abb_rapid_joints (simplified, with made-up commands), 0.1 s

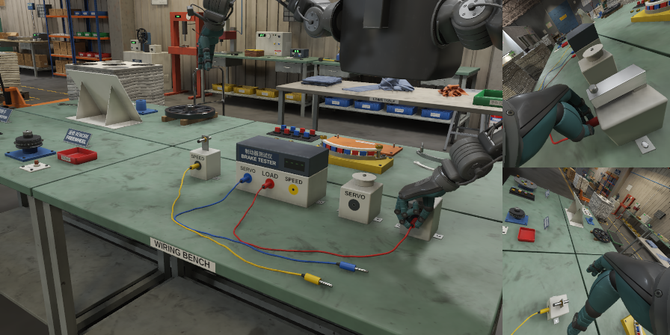R joints -4 122 1 126 -85 96 -28, 362 -460 391, 8 3 -100, -42 -91 -6, 96, tips 15 -12 123, 21 106 124, 4 106 125, -13 107 122. L joints 37 86 -95 128 78 -17 -40, 224 252 58, -6 -3 -100, -34 94 0, 7, tips 16 -36 125, 25 -59 126, 5 -56 126, -10 -43 56. Torso joints 464. Base. Camera 1196 766 536, -61 -72 -32, -77 64 1
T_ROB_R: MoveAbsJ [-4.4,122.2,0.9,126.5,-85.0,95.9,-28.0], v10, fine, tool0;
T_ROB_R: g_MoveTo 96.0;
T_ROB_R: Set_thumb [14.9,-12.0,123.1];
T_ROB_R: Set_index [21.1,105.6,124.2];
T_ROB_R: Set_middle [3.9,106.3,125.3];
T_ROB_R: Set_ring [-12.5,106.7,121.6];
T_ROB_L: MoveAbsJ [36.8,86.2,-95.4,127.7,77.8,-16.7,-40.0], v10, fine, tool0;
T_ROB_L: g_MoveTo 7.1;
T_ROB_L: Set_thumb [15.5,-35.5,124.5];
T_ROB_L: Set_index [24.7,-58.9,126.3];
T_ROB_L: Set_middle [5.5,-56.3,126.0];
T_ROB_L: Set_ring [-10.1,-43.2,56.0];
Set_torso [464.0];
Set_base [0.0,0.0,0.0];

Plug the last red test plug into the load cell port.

T_ROB_R: MoveAbsJ [-4.5,122.2,1.0,126.4,-85.0,95.9,-28.0], v10, fine, tool0;
T_ROB_L: MoveAbsJ [37.0,86.1,-95.3,127.3,78.4,-16.8,-40.6], v20, fine, tool0;
T_ROB_L: g_MoveTo 0.0;
T_ROB_L: Set_thumb [18.8,-65.5,111.5];
T_ROB_L: Set_index [20.7,-42.9,119.3];
T_ROB_L: Set_middle [5.3,-41.3,118.1];
T_ROB_L: Set_ring [-10.0,-43.1,56.8];
Set_base [-0.2,0.0,0.0];
